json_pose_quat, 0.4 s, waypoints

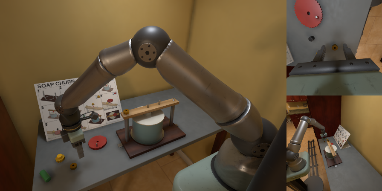R 426 455 886, 0 -1 -100, -99 -15 0, 54. Camera -114 441 1401, 78 -41 -47, -46 -89 1
{"arm": {"position": [0.426, 0.455, 0.886], "rotation": [0.002, 0.758, -0.652, 0.002], "gripper": 0.054}}

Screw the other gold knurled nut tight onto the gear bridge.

{"arm": {"position": [0.421, 0.489, 0.837], "rotation": [-0.001, 0.791, -0.611, 0.001]}}
